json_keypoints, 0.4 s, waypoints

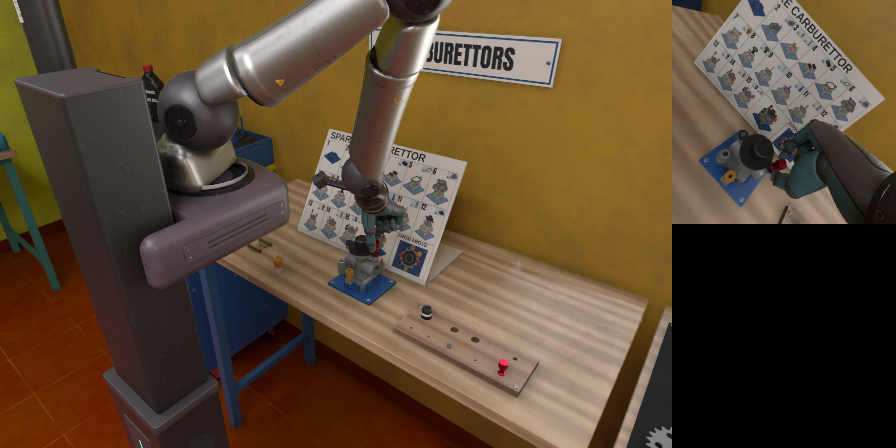R 388 -91 132, 0 0 -100, 97 26 0, 9, tips 16 29 125, 15 61 125, 7 45 69, -10 42 62, -22 41 56. Base. Camera -316 -592 657, 66 58 -48, 65 -76 -2
{"arm": {"points": [388.1, -90.6, 251.9, 374.2, -94.5, 131.9, 402.5, -87.0, 131.9], "thumb": [16.2, 28.8, 124.5], "index": [15.5, 61.0, 125.5], "middle": [6.6, 45.1, 69.4], "ring": [-10.0, 42.0, 61.9], "little": [-21.8, 40.9, 55.9]}, "base": [0.0, 0.0, 0.000]}

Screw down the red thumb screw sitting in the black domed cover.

{"arm": {"points": [388.3, -90.7, 252.1, 378.1, -93.7, 132.1, 398.9, -88.2, 132.1], "thumb": [2.6, 34.6, 124.1], "index": [28.5, 55.0, 125.2], "middle": [6.6, 45.0, 69.4], "ring": [-10.0, 42.0, 62.1], "little": [-21.4, 40.9, 55.5]}}
